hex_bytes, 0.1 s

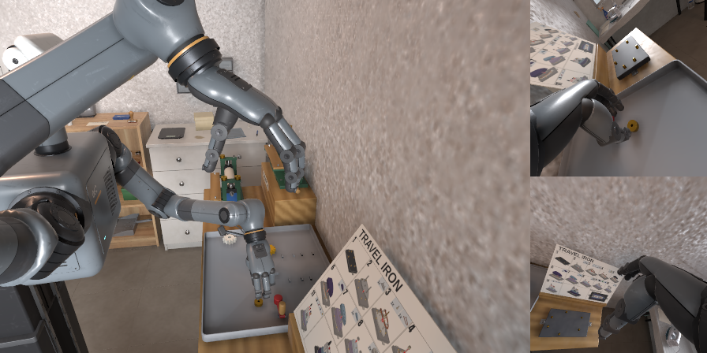R -18 185 405, 0 100 0, 98 0 -21, 96, tips 17 -13 122, 29 106 123, 6 107 125, -18 107 121. L -14 702 707, 4 100 -1, -33 2 94, 34, tips 17 -20 124, 26 -71 124, 6 -71 125, -13 -40 67. Base. Camera 775, 0 44 90, 100 -1 0

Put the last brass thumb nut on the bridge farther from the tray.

8008008008008008000008008008008008008008008008008008008007FD7FC8547DF8187CFAD78018338108017D08048007F3811800801817800800800
